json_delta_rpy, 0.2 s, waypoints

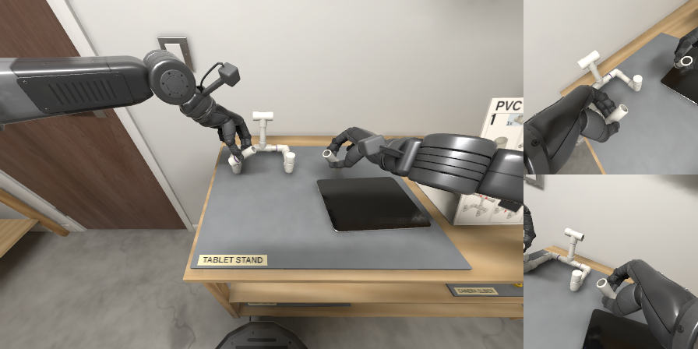R 513 -183 123, 35 33 -88, 93 -5 35, 14, tips 15 32 124, 23 61 125, 6 62 125, -10 43 56, -22 42 51. L 529 50 128, -27 -29 -92, -93 33 17, 15, tips 16 -33 123, 24 -62 125, 6 -62 125, -10 -43 56, -22 -42 51. Base. Head 0 35. Camera 168 -1 411, 71 0 -71, 0 -100 0

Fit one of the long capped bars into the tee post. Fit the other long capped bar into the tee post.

{"right": {"position": {"x": 33.5, "y": 1.7, "z": 4.6}, "rotation": {"roll": -7.8, "pitch": -4.7, "yaw": -4.2}, "grip": 0.00, "thumb": {"thumb_x": 1.9, "thumb_y": 18.9, "thumb_z": -7.0}, "index": {"index_x": -1.6, "index_y": -10.6, "index_z": -3.6}, "middle": {"middle_x": -0.5, "middle_y": -10.1, "middle_z": -4.1}, "ring": {"ring_x": -0.1, "ring_y": 0.2, "ring_z": -0.4}, "little": {"little_x": 0.4, "little_y": 0.1, "little_z": 0.2}}, "left": {"position": {"x": 38.3, "y": 11.3, "z": 6.1}, "rotation": {"roll": 8.5, "pitch": -3.7, "yaw": 3.2}, "grip": 0.00, "thumb": {"thumb_x": 3.0, "thumb_y": -22.0, "thumb_z": -8.0}, "index": {"index_x": -2.0, "index_y": 12.7, "index_z": -4.1}, "middle": {"middle_x": -0.9, "middle_y": 11.3, "middle_z": -4.9}, "ring": {"ring_x": -0.1, "ring_y": -0.2, "ring_z": -0.1}, "little": {"little_x": 0.6, "little_y": 0.7, "little_z": 0.3}}, "head": {"pan": -0.2, "tilt": 0.1}}
